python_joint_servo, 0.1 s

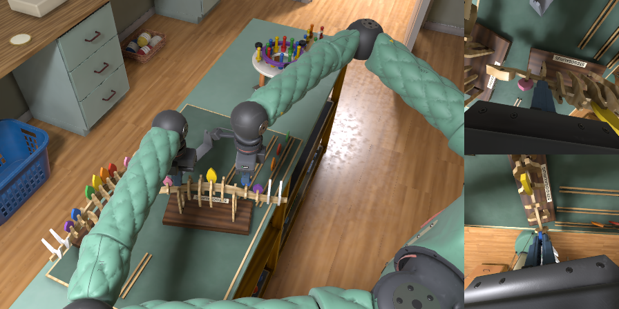R joints 97 16 -88 114 -83 91 59, 573 149 214, 1 0 -100, 64 -77 0, 5. L joints 93 55 -90 112 92 -91 6, 723 270 161, 0 0 -100, -77 -64 0, 0. Torso joints 561. Camera 77 653 1069, 50 -46 -73, -67 -74 0
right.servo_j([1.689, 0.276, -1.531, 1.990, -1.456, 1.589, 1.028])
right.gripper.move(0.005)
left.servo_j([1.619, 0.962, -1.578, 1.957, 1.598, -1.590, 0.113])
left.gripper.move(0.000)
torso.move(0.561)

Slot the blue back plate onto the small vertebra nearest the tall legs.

right.servo_j([1.682, 0.277, -1.538, 1.993, -1.466, 1.584, 1.029])
right.gripper.move(0.000)
left.servo_j([1.614, 0.963, -1.580, 1.957, 1.592, -1.585, 0.112])
